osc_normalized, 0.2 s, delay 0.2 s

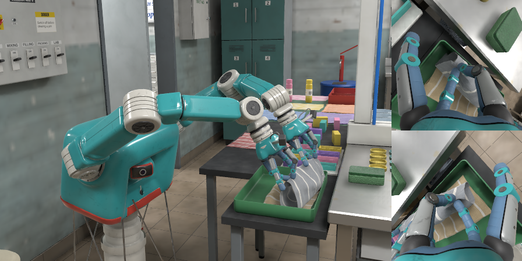R 678 -111 100, 53 5 -85, -84 -6 -53, 0, tips 0 -12 121, 79 0 120, 0 2 119, -79 0 120. L 691 99 102, 54 3 -84, 84 5 54, 0, tips 0 11 125, 79 0 120, 0 -2 126, -81 0 119. Base. Camera 973 -1194 509, -46 86 -24, 89 46 -3

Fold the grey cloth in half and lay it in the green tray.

[-0.058, -0.001, -0.040, -0.004, 0.064, 0.000, 0.99, 0.000, 0.000, 0.000, 0.000, 0.000, 0.000, 0.000, 0.000, 0.000, 0.000, 0.000, 0.000, -0.057, 0.003, -0.043, -0.004, 0.061, -0.001, 1.00, 0.000, 0.000, 0.000, 0.000, 0.000, 0.000, 0.000, 0.000, 0.000, 0.000, 0.000, 0.000, 0.000, 0.000, 0.000]
